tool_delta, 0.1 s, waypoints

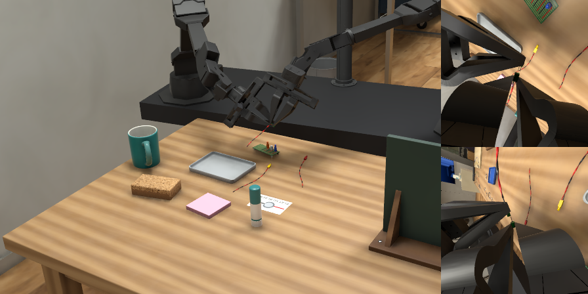R 84 685 1558, 74 55 -39, -64 74 -19, 4. L 88 666 1527, -54 77 -34, 82 40 -40, 6. Camera 791, -3 43 90, 100 7 0

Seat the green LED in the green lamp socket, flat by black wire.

R500500500500500500496 L500500500499500499494
